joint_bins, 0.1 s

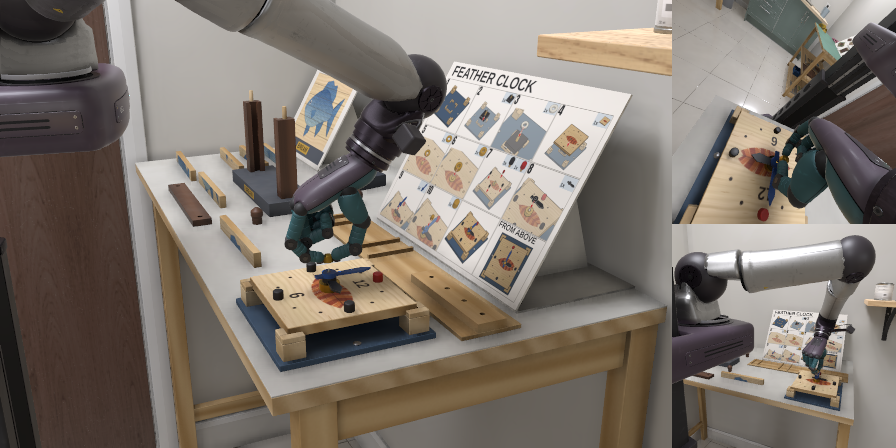R joints 63 82 62 91 115 -94 24, 391 -194 75, 2 0 -100, -100 8 -2, 2, tips 18 34 106, 18 57 108, 6 45 62, -10 42 56, -22 42 50. Torso joints 843. Base. Camera 240 -1010 410, 19 93 -32, 98 -20 -2

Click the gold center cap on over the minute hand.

128 128 128 128 128 128 128 0 128 128 128 128 128 128 128 128 128 128 128 128 128 128 128 128 128 128 128
